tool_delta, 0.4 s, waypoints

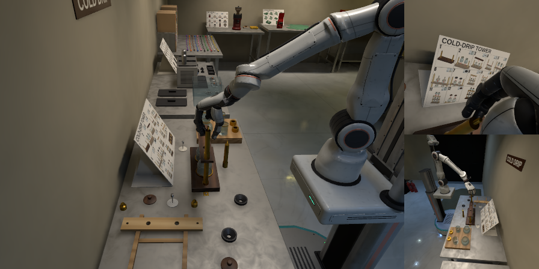R 41 535 877, 0 100 0, -78 0 62, 30, tips 21 40 177, 33 91 178, 9 92 178, -14 58 92, -31 56 84. Base. Camera 840, 2 53 85, 100 -3 0

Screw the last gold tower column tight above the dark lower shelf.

R488501449500500495506t501499500i500504500m500502500r500499502l500500500 B500500500
